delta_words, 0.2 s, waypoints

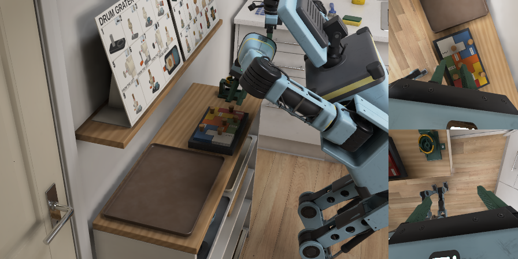R 317 773 1896, 0 100 0, 17 0 98, 110. L 156 850 1538, -36 89 -29, -62 0 79, 35. Base. Camera 1010, 1 54 84, 100 -1 0

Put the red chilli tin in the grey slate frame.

done
